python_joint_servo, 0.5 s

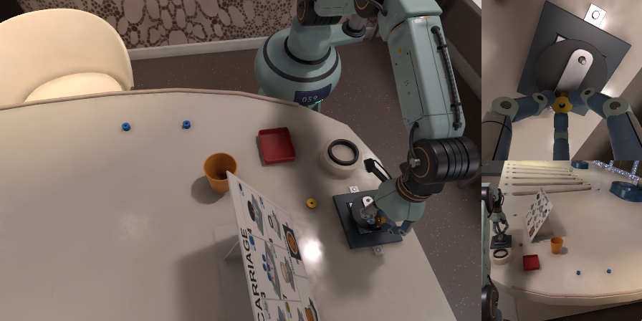R joints 10 44 62 1 68 -87, 621 -108 67, 0 0 -100, 24 97 0, 19, tips 0 -17 146, 15 9 146, -16 8 146. Torso joints 302. Base. Camera 778 -492 723, -51 16 -84, 28 96 1
arm.servo_j([0.173, 0.770, 1.081, 0.023, 1.188, -1.511])
arm.gripper.move(0.019)
arm.move_thumb(0.000, -0.017, 0.146)
arm.move_index(0.015, 0.009, 0.146)
arm.move_middle(-0.016, 0.008, 0.146)
torso.move(0.302)
base.move(0.000, 0.000, 0.000)

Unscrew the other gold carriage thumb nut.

arm.servo_j([0.174, 0.770, 1.081, 0.024, 1.186, -2.565])
arm.gripper.move(0.004)
arm.move_thumb(0.000, -0.003, 0.139)
arm.move_index(-0.002, -0.003, 0.135)
arm.move_middle(0.003, 0.001, 0.136)
